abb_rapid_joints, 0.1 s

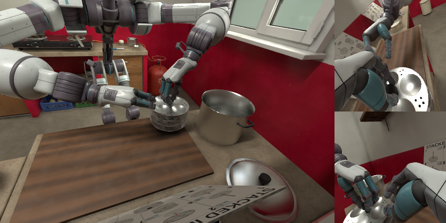R joints 98 56 -84 108 128 -11 0, 720 -34 171, -10 84 -54, 90 31 31, 14, tips 21 41 153, 34 75 155, 9 75 155. L joints 131 48 -109 108 105 -42 -20, 700 84 153, 2 0 -100, -32 95 -1, 20, tips 25 -38 153, 34 -80 154, 9 -77 154. Torso joints 407. Base. Camera 1163 -236 480, -68 45 -58, 50 86 8
T_ROB_R: MoveAbsJ [98.2,56.4,-83.8,108.5,127.8,-11.4,-0.5], vmax, fine, tool0;
T_ROB_R: g_MoveTo 14.1;
T_ROB_R: Set_thumb [21.4,40.8,153.4];
T_ROB_R: Set_index [34.0,75.4,154.6];
T_ROB_R: Set_middle [8.9,75.1,154.5];
T_ROB_L: MoveAbsJ [130.9,48.3,-108.8,107.6,105.4,-41.9,-19.8], vmax, fine, tool0;
T_ROB_L: g_MoveTo 20.3;
T_ROB_L: Set_thumb [24.5,-37.9,152.8];
T_ROB_L: Set_index [33.6,-79.9,154.5];
T_ROB_L: Set_middle [8.6,-77.3,154.0];
Set_torso [406.8];
Set_base [0.0,0.0,0.0];

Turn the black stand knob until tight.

T_ROB_R: MoveAbsJ [98.0,56.3,-83.5,108.4,128.0,-11.6,-0.7], vmax, fine, tool0;
T_ROB_R: g_MoveTo 14.2;
T_ROB_R: Set_thumb [20.9,40.4,153.2];
T_ROB_R: Set_index [34.1,75.6,154.7];
T_ROB_R: Set_middle [8.8,74.8,154.3];
T_ROB_L: MoveAbsJ [124.6,46.1,-101.1,100.2,119.0,-54.0,-48.3], vmax, fine, tool0;
T_ROB_L: g_MoveTo 5.5;
T_ROB_L: Set_thumb [23.0,-65.6,141.8];
T_ROB_L: Set_index [31.3,-64.1,149.5];
T_ROB_L: Set_middle [8.1,-63.2,147.5];
Set_base [-0.1,0.2,0.0];
